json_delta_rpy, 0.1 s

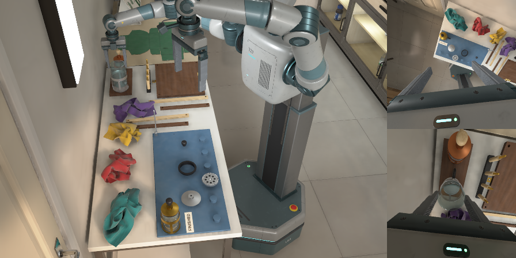R 473 -772 174, 0 0 -100, -89 46 0, 83. L 584 141 647, 0 0 -100, 0 -100 0, 128. Base. Camera 1169 1035 1377, -41 -62 -67, -83 56 -1

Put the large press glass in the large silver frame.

{"right": {"position": {"x": 0.1, "y": -0.1, "z": -6.4}, "grip": 0.61}}
